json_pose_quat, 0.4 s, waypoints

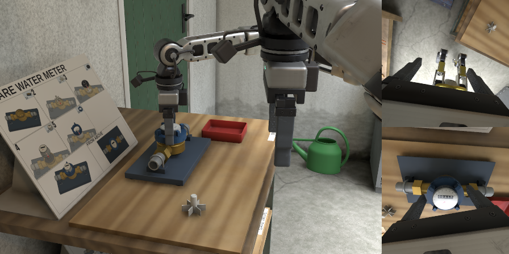R 541 -310 94, 0 0 -100, 9 -100 0, 98. L 313 136 272, 0 0 -100, 0 -100 0, 110. Base. Camera 377 730 526, 10 -92 -37, -99 -10 -1
{"right": {"position": [0.541, -0.310, 0.094], "rotation": [0.002, -0.999, -0.046, 0.000], "gripper": 0.098}, "left": {"position": [0.313, 0.136, 0.272], "rotation": [0.000, 1.000, 0.000, 0.000], "gripper": 0.110}, "base": [0.000, 0.000, 0.000]}

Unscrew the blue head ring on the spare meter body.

{"right": {"rotation": [0.002, -0.978, 0.207, -0.001], "gripper": 0.099}}
